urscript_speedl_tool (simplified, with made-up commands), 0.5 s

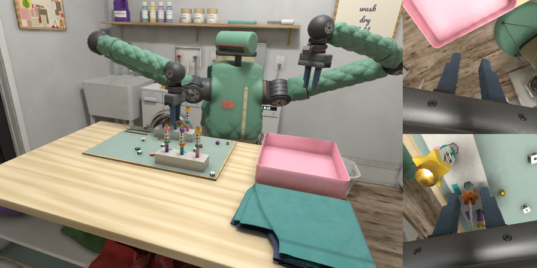R -107 361 1113, 0 100 0, -43 0 -90, 30. L 430 171 1004, 0 100 0, -52 0 85, 27. Camera 1322, 1 36 93, 100 -3 0

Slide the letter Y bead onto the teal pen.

right: speedl(in_tool([-0.004, -0.002, -0.085, 0.00, 0.00, -0.08]), a=5)
right: rq_move(186)
left: speedl(in_tool([0.001, 0.001, 0.000, 0.00, 0.00, 0.00]), a=5)
left: rq_move(192)
